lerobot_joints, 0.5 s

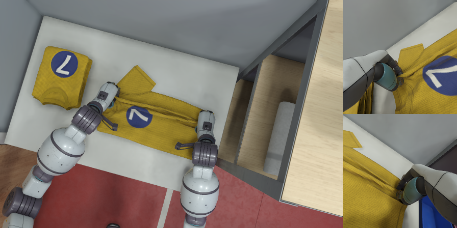R joints 54 12 -5 95 9 -82 10, 830 -253 780, 2 0 -100, 100 -6 2, 0, tips 23 54 150, 31 72 154, 6 68 152. L joints 65 22 -31 90 20 -76 26, 858 139 781, 1 0 -100, -100 7 -1, 0, tips 24 -52 151, 31 -72 154, 6 -70 153. Torso joints 420. Base. Camera 736 -137 2134, 8 1 -100, 21 -98 0
{"right_j1.pos": 54.3, "right_j2.pos": 12.1, "right_j3.pos": -5.4, "right_j4.pos": 95.1, "right_j5.pos": 8.6, "right_j6.pos": -82.0, "right_j7.pos": 9.5, "right_grip.pos": 0, "right_thumb_x.pos": 23.1, "right_thumb_y.pos": 54.3, "right_thumb_z.pos": 150.0, "right_index_x.pos": 30.8, "right_index_y.pos": 71.8, "right_index_z.pos": 153.8, "right_middle_x.pos": 6.2, "right_middle_y.pos": 67.9, "right_middle_z.pos": 151.7, "left_j1.pos": 64.9, "left_j2.pos": 21.5, "left_j3.pos": -31.5, "left_j4.pos": 89.9, "left_j5.pos": 20.1, "left_j6.pos": -76.4, "left_j7.pos": 26.3, "left_grip.pos": 0, "left_thumb_x.pos": 23.5, "left_thumb_y.pos": -52.0, "left_thumb_z.pos": 150.7, "left_index_x.pos": 30.8, "left_index_y.pos": -72.2, "left_index_z.pos": 153.9, "left_middle_x.pos": 6.0, "left_middle_y.pos": -70.4, "left_middle_z.pos": 152.9, "t1.pos": 420.0, "forward.pos": 0.0, "left.pos": 0.0, "turn_left.pos": 0.0}

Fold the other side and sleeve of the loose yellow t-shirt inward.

{"right_j1.pos": 54.9, "right_j2.pos": 12.4, "right_j3.pos": -5.4, "right_j4.pos": 96.4, "right_j5.pos": 9.2, "right_j6.pos": -85.6, "right_j7.pos": 9.3, "right_grip.pos": 0, "right_thumb_x.pos": 25.3, "right_thumb_y.pos": 79.7, "right_thumb_z.pos": 138.3, "right_index_x.pos": 29.1, "right_index_y.pos": 49.3, "right_index_z.pos": 145.2, "right_middle_x.pos": 6.2, "right_middle_y.pos": 61.4, "right_middle_z.pos": 149.6, "left_j1.pos": 65.7, "left_j2.pos": 21.8, "left_j3.pos": -31.3, "left_j4.pos": 91.4, "left_j5.pos": 21.1, "left_j6.pos": -80.2, "left_j7.pos": 26.2, "left_grip.pos": 0, "left_thumb_x.pos": 25.7, "left_thumb_y.pos": -78.3, "left_thumb_z.pos": 138.5, "left_index_x.pos": 29.2, "left_index_y.pos": -51.4, "left_index_z.pos": 145.5, "left_middle_x.pos": 6.7, "left_middle_y.pos": -62.9, "left_middle_z.pos": 149.7, "t1.pos": 420.1, "forward.pos": -0.1, "left.pos": 0.0, "turn_left.pos": 0.0}
